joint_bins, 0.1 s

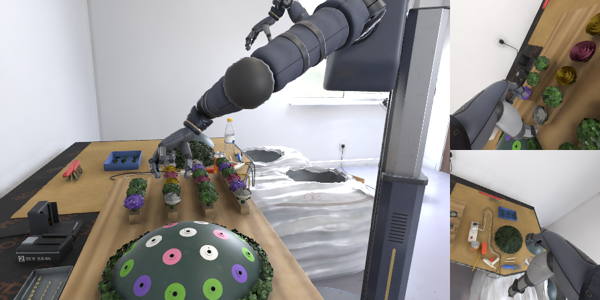R joints 69 77 -28 114 81 -98 30, 456 -393 604, 0 0 -100, 100 0 0, 96, tips 15 -12 123, 21 106 124, 4 106 125, -13 107 122, -28 104 102. L joints 46 49 -75 104 18 -86 73, 510 308 197, -11 31 -94, -94 -33 1, 68, tips 15 -6 124, 23 -89 126, 6 -88 126, -10 -40 66, -21 -39 60. Torso joints 838. Base. Camera 71 1004 471, 36 -90 -24, -93 -37 1

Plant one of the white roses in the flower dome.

128 128 128 128 128 128 128 255 128 128 128 128 128 128 128 128 128 128 128 128 128 128 128 124 127 127 123 123 131 131 180 128 128 128 128 128 128 128 128 128 128 128 128 128 128 128 128 128 128 128
